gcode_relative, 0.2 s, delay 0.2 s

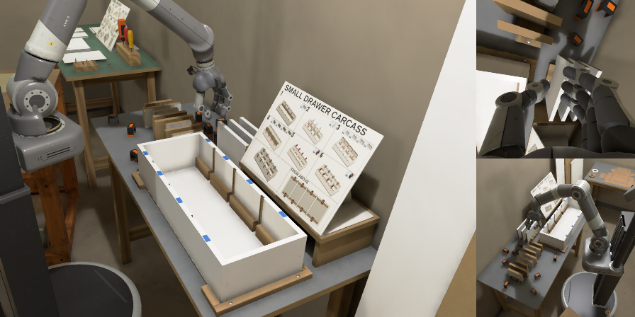R 609 -183 201, 21 -1 -98, 98 -6 21, 22, tips 0 -23 176, 30 22 178, 0 22 178, -30 22 178. Base. Camera -378 -1221 835, 64 58 -50, 69 -72 5

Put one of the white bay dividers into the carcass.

G91 G1 X9.5 Y-27.4 Z-5.2 A0.2 B-0.8 C-4.4 S21.9
